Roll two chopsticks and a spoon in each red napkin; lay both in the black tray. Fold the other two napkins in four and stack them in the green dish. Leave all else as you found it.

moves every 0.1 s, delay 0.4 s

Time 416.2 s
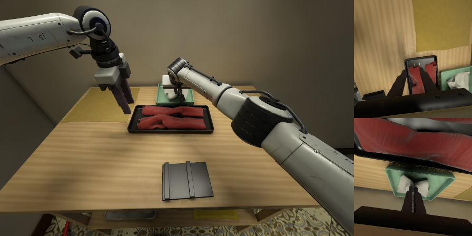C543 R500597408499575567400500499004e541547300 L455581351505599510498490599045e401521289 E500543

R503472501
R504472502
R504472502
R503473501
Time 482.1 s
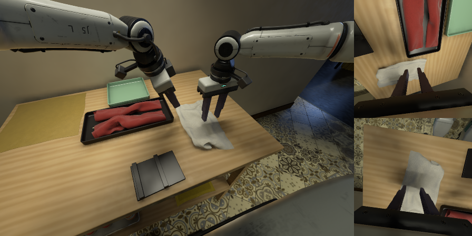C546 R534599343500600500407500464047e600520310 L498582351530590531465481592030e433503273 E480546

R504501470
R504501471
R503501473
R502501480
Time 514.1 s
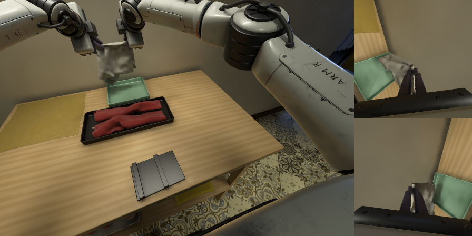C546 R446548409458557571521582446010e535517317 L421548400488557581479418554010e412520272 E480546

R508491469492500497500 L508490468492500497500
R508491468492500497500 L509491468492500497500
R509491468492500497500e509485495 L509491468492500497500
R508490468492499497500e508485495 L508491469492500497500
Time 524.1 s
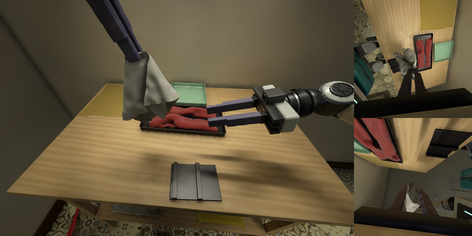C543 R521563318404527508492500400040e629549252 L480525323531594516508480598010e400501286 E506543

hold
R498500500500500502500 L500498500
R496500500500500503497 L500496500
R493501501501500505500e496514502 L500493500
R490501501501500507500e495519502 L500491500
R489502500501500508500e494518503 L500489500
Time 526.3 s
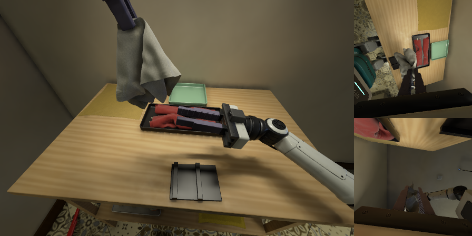C543 R499562319402483508492501400031e612583255 L480512323531594516508480598010e405491282 E506543

R482496501501500506500
R487497501500500505500
R492498501
R496499500500500501500
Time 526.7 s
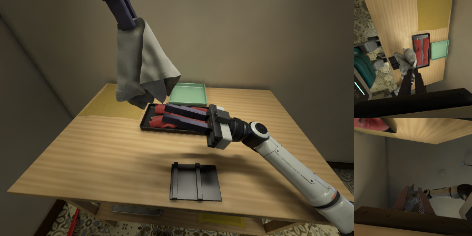C543 R490560320404473507492500400031e600593256 L480512323531594517508480598010e405492282 E506543

hold
hold
hold
Re505496502
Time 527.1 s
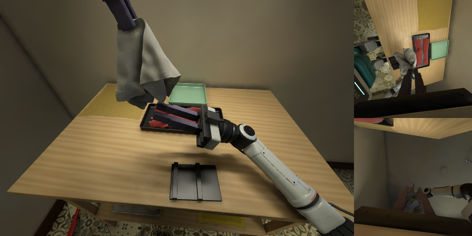C543 R485559321406468507492500400031e592598257 L480512323531594516508480598010e405492282 E506543

Re512490505
Re515485508
Re516484509
Re515483509
Re511486507
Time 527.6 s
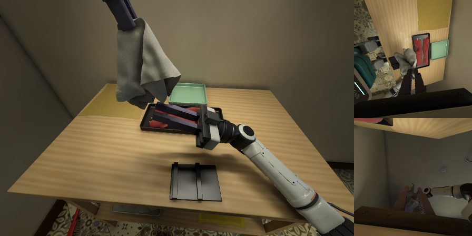C543 R485559320406467507493500400031e594596258 L480512323531594516508480598010e405492282 E506543

L500499500
R500500500
hold
hold
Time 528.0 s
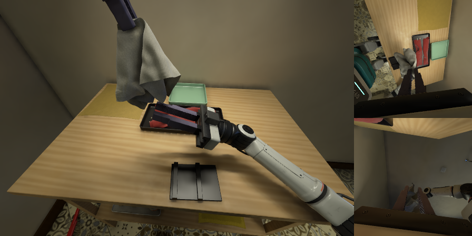C543 R485559320406467507493500400031e600589261 L480512323531594516508480598010e405492282 E506543

R498500500
R496500501
R492501502
R489501503500501500500e489507502
R488501503e487508502
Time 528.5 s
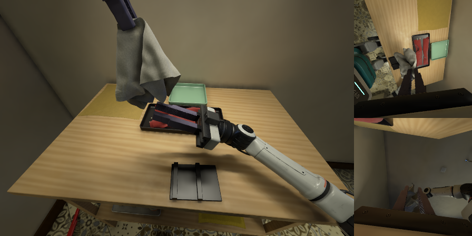C543 R485559320406467507493500400031e600589262 L480512323531594516508480598010e405492282 E506543

R488500502e488506503
R487498502e489504504
R487497501e489503504
R488496501e489503504
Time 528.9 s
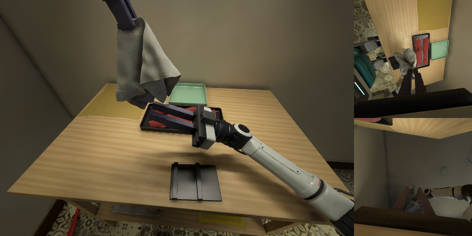C543 R481559321406467507492500400031e596591263 L480512323531594516508480598010e405492282 E506543

R489496501e490503503
R492497501e492503502
R495498501e494502501
Re496502500
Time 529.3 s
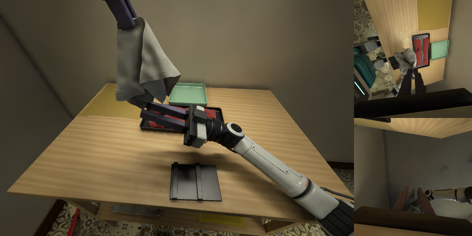C543 R475558322406467508492500400031e591593265 L480512323531594517508480598010e405492282 E506543

hold
hold
hold
R500500500500500500469
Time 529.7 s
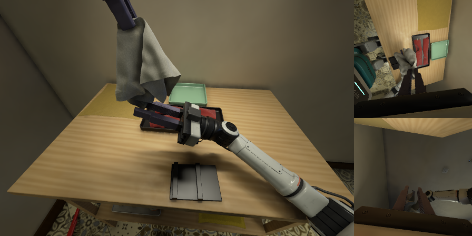C543 R472557322406467508492500400031e588594265 L480512323531594517508480598010e405492282 E506543

hold
hold
hold
hold
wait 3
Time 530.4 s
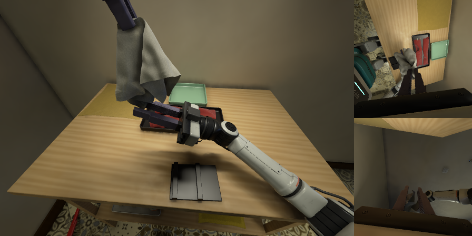C543 R472557322406467508492500400010e588594265 L480512323531594516508480598010e405492282 E506543

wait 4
R502499500500500499500 L498502500500501499500
R504498500500500497500e506497500 L495503500499501497500
R508497499500500495500e510494501 L492505501498501496500
R510495499499500494500e516488502 L489508501498501495500
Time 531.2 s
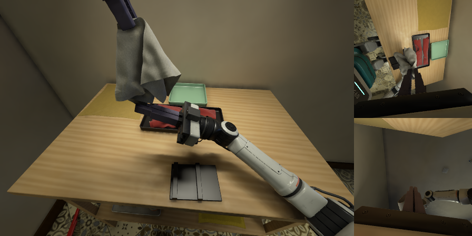C543 R472557322406467508492500400002e588594265 L480512323531594516508480598010e405492282 E506543

R512494499499500493500 L488509501498501494500
R512494498500499493500 L486509501498501494500
R513494498499499493500 L486509501498501494500
R513494499499500492500 L487509501498501494500
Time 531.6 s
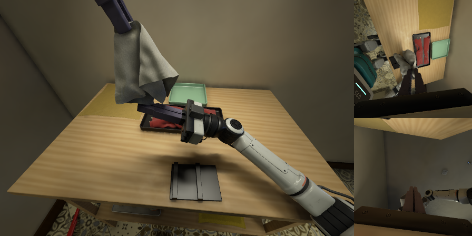C543 R475556322404474508491500400002e593591265 L476514323536592514508482598010e400496281 E506543

R513494499500500492500 L488510501498501494500
R513494498500499493500 L489511501498501494500
R513494498499499493500 L492513500498501494500
R512494498499500492500 L496514499498501494500
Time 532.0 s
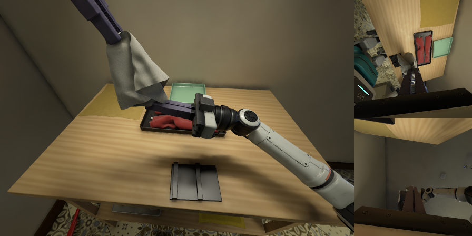C543 R481553322402485508492500400002e602582267 L471518323545589511508484598010e392503280 E506543

R512493499499500492500 L499515499498501494500
R512493499499500493500 L500516499499501494500
R511493499500500493500e513475501 L500517499499501494500
R509491498500500493500 L500516499498501494500
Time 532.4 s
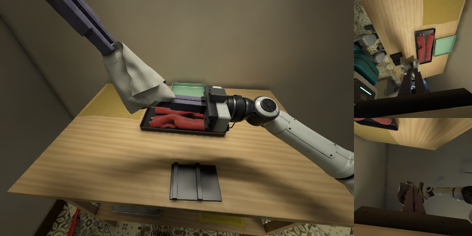C543 R487551321400496508492500400002e609572268 L467524323553585508508486599010e385510277 E506543

R508490499500500492500 L499516499498501494500
R507490499501500492500 L499516499498500494500
R505488499501500493500 L500516499499500494500
R504487499501500493500 L500516500499501494500
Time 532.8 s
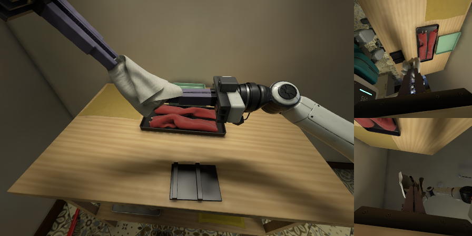C543 R491547320401507508492500400002e615561269 L467531323561579505508487599010e380516275 E506543

R504487499501500492500 L500516500498501494500
R504487499501500492500 L500515499498501495500
R503487499500500493500 L500511499499501496500
R503487499501501493500 L500507500500500497512
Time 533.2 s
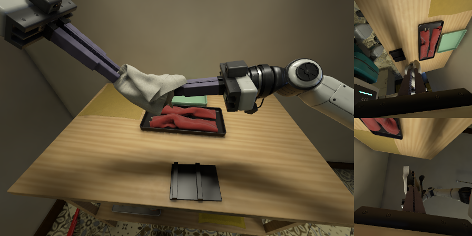C543 R494542320402518509492502400002e617552270 L467538323568574503508488599010e376523272 E506543

R503487499501501493500
R504487498501500492500 L500501499500500500525
R504487499501500492500
R504487499501500493500
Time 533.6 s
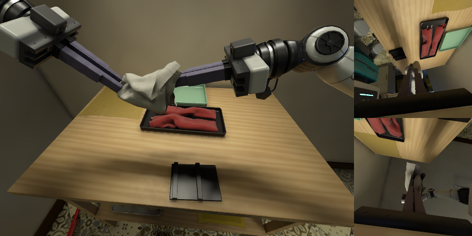C543 R495537320405529510491505400002e617542272 L467543322572569501508490599010e374527269 E506543

R504487499501500493500e496478502
R503487499501500493500 L499499500
R503486499501501492500 L495500501499500498500
R503487499501501492500 L490502501498500496503
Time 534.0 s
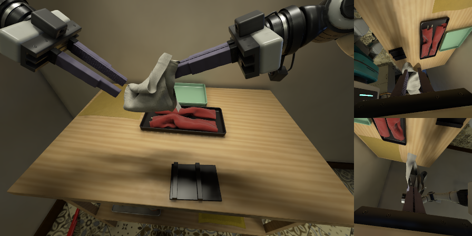C543 R497531319409540511492507401002e616534273 L467543322572569501508490599035e374527269 E506543

R502486499501500493500 L481504501496500493500
R500485499501500493500 L474504502494501491505
R498483500501501494500 L471506503493501489500
R497483500502501494500 L472509503494500488500
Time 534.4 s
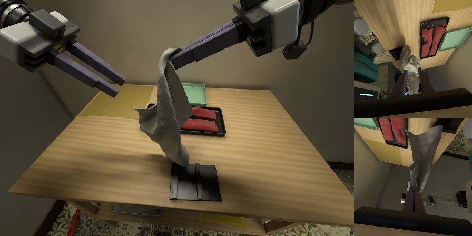C543 R499525319414550512491509401002e613525274 L465544322574567500508491599035e373528268 E506543

R497482500502501494500 L479515502496500487500
R496481500502501494500 L486521501498500487500
R496482500502501494500e485477501 L490523501499500487500
R496482500502501494500e485477499 L492521501499500488500
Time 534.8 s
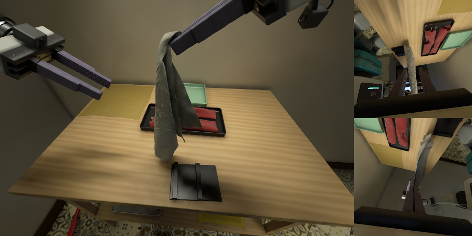C543 R498519319419557513492511401002e610519275 L455546323583556495508498600040e370532263 E506543

R496481500502501494500e484478500 L494516501499500491500
R495481501502501494500e483479500 L496510500499500494500
R496482501502501495500 L498505500
R496484500502501495500
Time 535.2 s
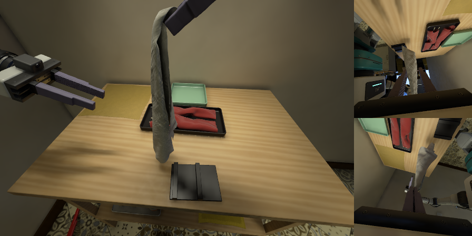C543 R497510319426565516492515402002e602507276 L448555324593536493508499600040e367538256 E506543

R497488500502500496500
R498492500501500498500
hold
hold
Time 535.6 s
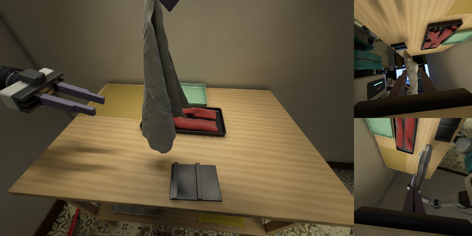C543 R495504319431570519492518402002e596501276 L447558324595531493508500600040e367539256 E506543

hold
hold
R500500500500500499500
hold
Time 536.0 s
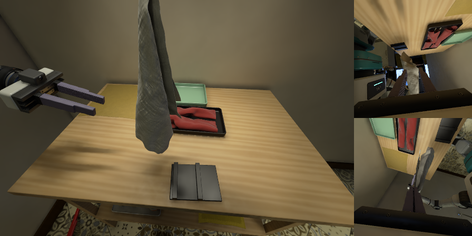C543 R494501319433571520492520402002e592497276 L447558324595531493508500600040e366539256 E506543

hold
hold
hold
hold
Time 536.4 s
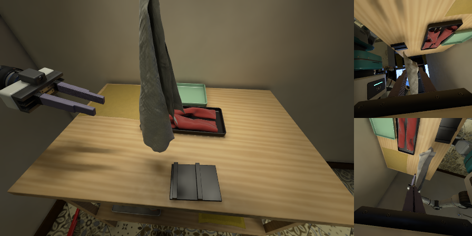C543 R494501319434572520492520402002e592497276 L447558324595531493508500600040e367539256 E506543

hold
hold
hold
hold
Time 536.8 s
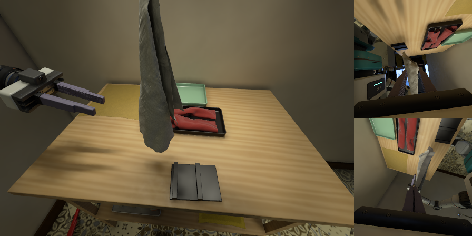C543 R494501319434572520492520402002e592497276 L447558324595531493508500600040e367539256 E506543

hold
hold
hold
hold
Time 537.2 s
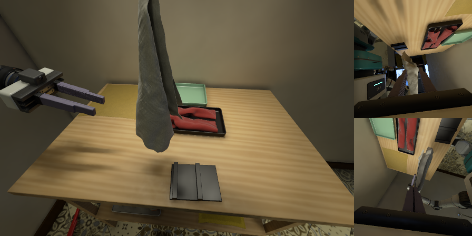C543 R494501319434572520492520402002e592497276 L447558324595531493508500600040e367539256 E506543

hold
hold
hold
hold
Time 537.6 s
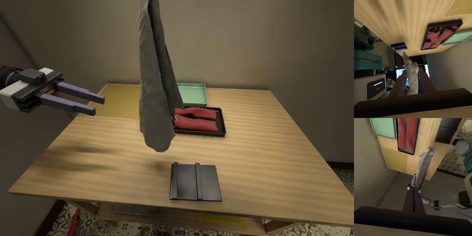C543 R494501319434572520492520402002e592497276 L447558324595531493508500600040e367539256 E506543

hold
hold
hold
hold
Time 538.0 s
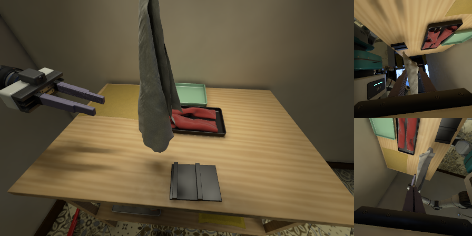C543 R494501319434572520492520402002e592497276 L447558324595531493508500600040e367539256 E506543

hold
hold
hold
hold
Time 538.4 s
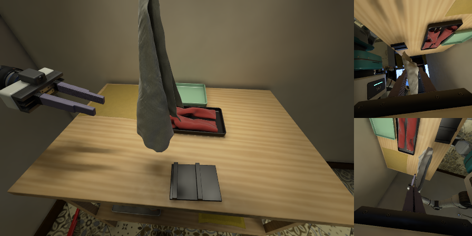C543 R494501319434572520492520402002e592497276 L447558324595531493508500600040e367539256 E506543

hold
hold
hold
hold
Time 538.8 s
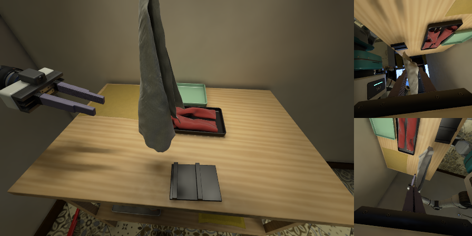C543 R494501319434572520492520402002e592497276 L447558324595531493508500600040e367539256 E506543

hold
hold
hold
hold
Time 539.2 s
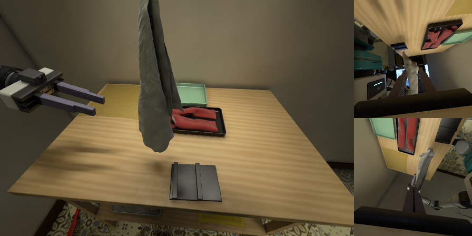C543 R494501319434572520492520402002e592497276 L447558324595531493508500600040e367539256 E506543

hold
hold
hold
hold
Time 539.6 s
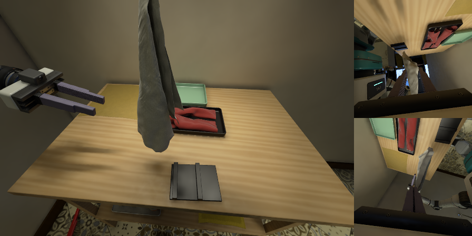C543 R494501319434572520492520402002e592497276 L447558324595531493508500600040e367539256 E506543

hold
hold
hold
hold
hold
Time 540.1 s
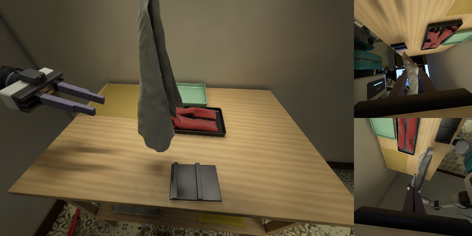C543 R494501319434572520492520402002e592497276 L447558324595531493508500600040e367539256 E506543

hold
hold
hold
hold
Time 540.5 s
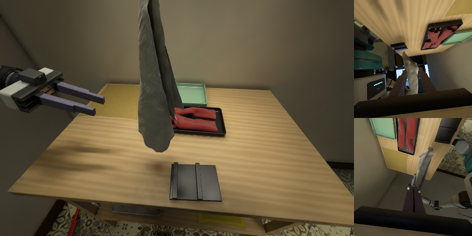C543 R494501319434572520492520402002e592497276 L447558324595531493508500600040e367539256 E506543

R500500501500502500500
R501500501500505500500
R502499502500509500500
R502499503500513500500
R502499504500515500500
R502500504501516500500
